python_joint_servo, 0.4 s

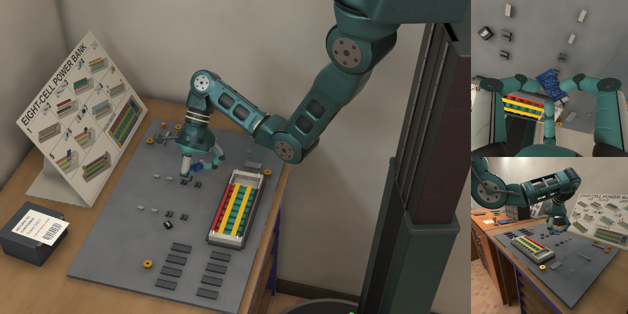R joints 39 16 91 43 -111 91, 413 -178 81, 1 0 -100, -43 -90 -1, 34, tips 0 -25 136, 23 13 136, -21 12 136. Torso joints 835. Base. Camera 345 1035 1267, -2 -73 -68, -100 3 0
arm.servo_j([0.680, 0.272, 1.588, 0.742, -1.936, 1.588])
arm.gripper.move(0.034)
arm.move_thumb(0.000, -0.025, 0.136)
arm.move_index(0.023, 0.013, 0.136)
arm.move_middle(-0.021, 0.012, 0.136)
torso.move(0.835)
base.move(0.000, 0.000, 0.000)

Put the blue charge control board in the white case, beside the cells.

arm.servo_j([0.845, -0.029, 1.931, 0.700, -1.714, 1.917])
arm.gripper.move(0.020)
arm.move_thumb(0.000, -0.024, 0.135)
arm.move_index(0.019, 0.011, 0.134)
arm.move_middle(-0.018, 0.011, 0.134)
